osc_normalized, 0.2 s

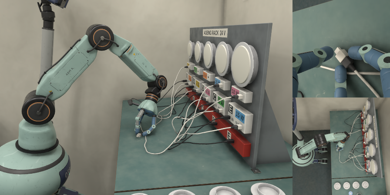R 371 26 820, -39 -54 -74, 44 60 -67, 25, tips 0 -21 146, 18 10 147, -18 9 146. Base. Camera 349 -893 1252, 6 96 -29, 100 -7 -4

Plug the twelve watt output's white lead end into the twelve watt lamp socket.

[0.000, 0.000, 0.000, 0.000, 0.000, 0.000, 0.83, 0.000, 0.042, -0.023, -0.067, -0.036, -0.035, 0.066, -0.034, -0.031, 0.000, 0.000, 0.000]
